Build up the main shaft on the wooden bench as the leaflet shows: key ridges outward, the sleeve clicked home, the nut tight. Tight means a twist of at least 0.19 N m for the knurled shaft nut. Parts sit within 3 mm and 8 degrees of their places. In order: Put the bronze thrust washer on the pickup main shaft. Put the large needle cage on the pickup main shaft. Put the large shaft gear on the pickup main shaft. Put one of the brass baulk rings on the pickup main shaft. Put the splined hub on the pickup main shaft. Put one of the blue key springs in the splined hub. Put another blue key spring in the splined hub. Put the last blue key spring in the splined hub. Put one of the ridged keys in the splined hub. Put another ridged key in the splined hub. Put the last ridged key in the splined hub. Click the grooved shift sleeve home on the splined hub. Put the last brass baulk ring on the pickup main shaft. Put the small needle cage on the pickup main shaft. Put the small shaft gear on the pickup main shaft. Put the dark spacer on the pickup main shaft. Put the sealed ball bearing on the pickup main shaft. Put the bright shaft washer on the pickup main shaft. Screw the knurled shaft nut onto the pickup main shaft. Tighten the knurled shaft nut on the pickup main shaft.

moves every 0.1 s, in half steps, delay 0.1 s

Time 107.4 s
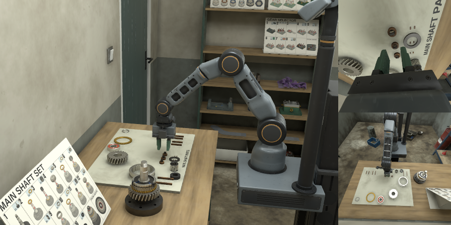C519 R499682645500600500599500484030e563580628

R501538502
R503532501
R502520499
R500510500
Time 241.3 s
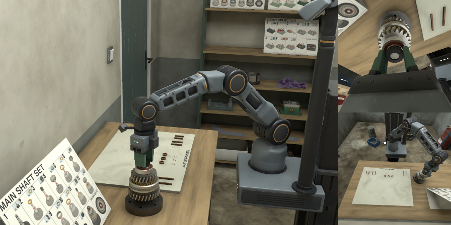C519 R482654556500600500556500583040e557589592

R500500500500624500500
R500500500500624500500
R501500502500624500500
R501500502500624500500
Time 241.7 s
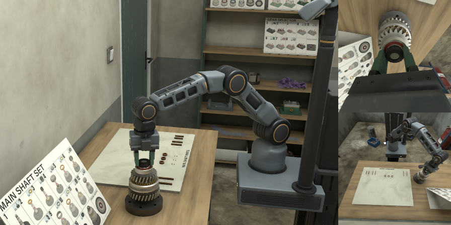C519 R482654556500600500600500509040e557589592

R501500502500622500500
R501500502500624500500
R501500502500624500500
R501500502500624500500
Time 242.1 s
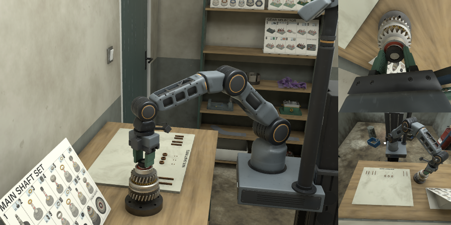C519 R482655556500600500570500429040e557589592

R501500502500622500500
R501500502500624500500
R502500499500624500500
R502500499500622500500
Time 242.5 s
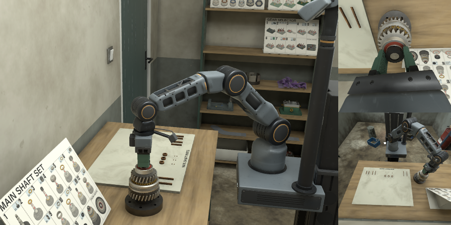C519 R482655556500600500489500401040e556589592

R502500499500622500500
R502500499500624500500
R500500500500624500500
R500500500500624500500
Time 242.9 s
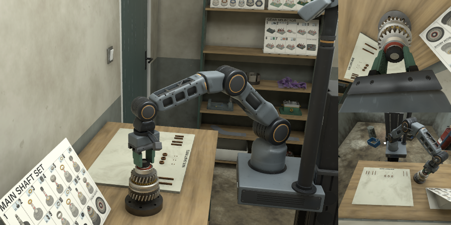C519 R482655556500600500416501446040e556589592

R500500500500624500500
R500500500500624500500
R500500500500624500500
R500500500500610500500
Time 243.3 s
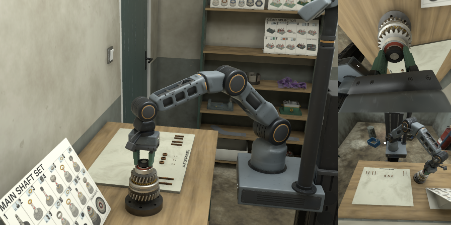C519 R482655556500600500405500531040e557589593

R500500500500586500500
R500500500500556500500
R500498500500526500500
hold
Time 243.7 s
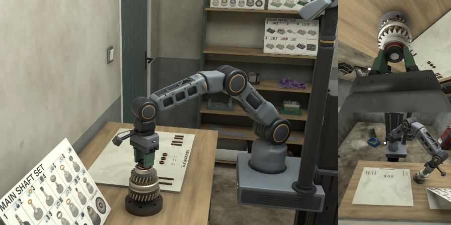C519 R483655556500600500434500576040e557589593

hold
R500498500500500500510
R500498500500500500507
hold
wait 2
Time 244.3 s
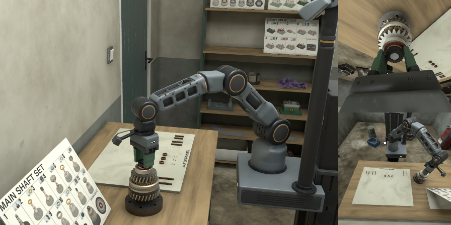C519 R482655556500600500435500576047e557589593

hold
R500502500500496500500
R500502500500474500500
R500500500500448500500
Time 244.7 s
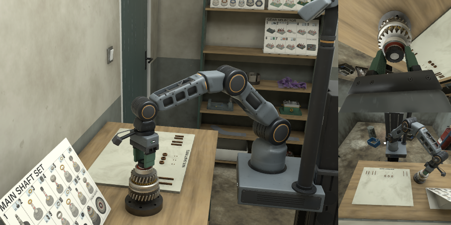C519 R482655556500600500433500574047e557589593

R500500500500416500500
R500500500500392500500
R500500500500380500500
R500500500500376500500
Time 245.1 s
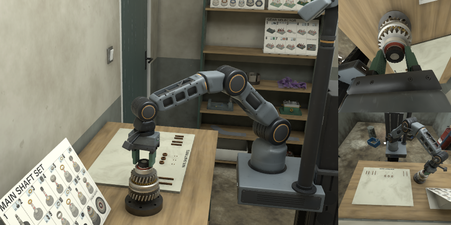C519 R482655556500600500402500520047e557589592

R500500500500376500500
R500500500500376500500
R500500500500378500500
R501500502500378500500
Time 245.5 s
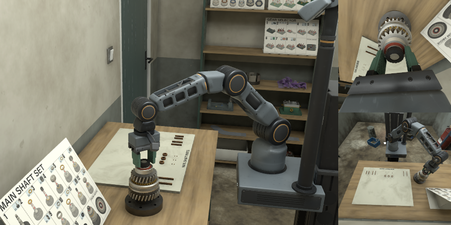C519 R482655556500600500423500436047e557589592

R501498502500376500500
R500498500500376500500
R500500500500376500500
R500502500500378500500
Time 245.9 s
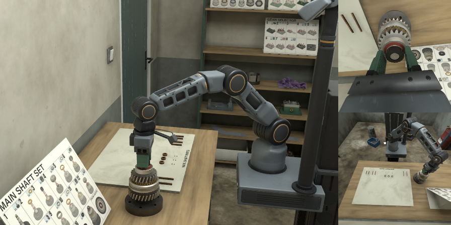C519 R482655556500600500501500400047e557589592

R500500500500378500500
R500500500500378500500
R500500500500376500500
R500500500500376500500
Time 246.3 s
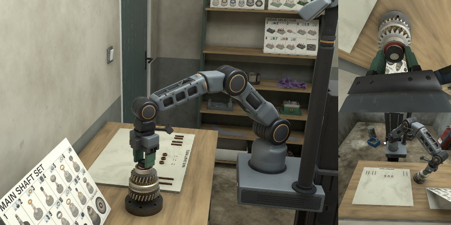C519 R482655556500600500578500437047e557589592

R500500500500376500500
R500500500500378500500
R500500500500378500500
R501498502500376500500
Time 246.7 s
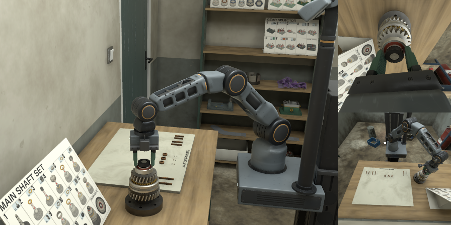C519 R482655556500600500598500520047e557589592

R501500502500376500500
R498500501501376502500
R498500501500378500500
R500500500500382500500
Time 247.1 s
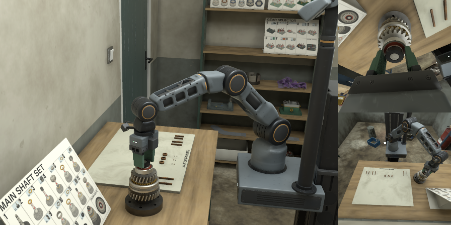C519 R482655556500600500546500589047e557589592

R500500500500402500500
R500498500500426500460
R500500500500460500460
R500500500500486500460
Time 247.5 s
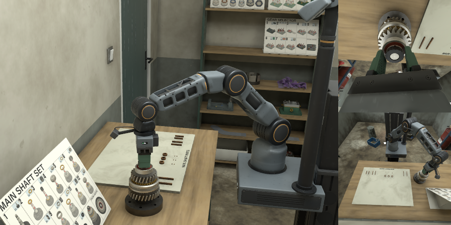C519 R482655556500600500484500599047e557589592

hold
hold
R500500500500500500460
R500500500500504500500
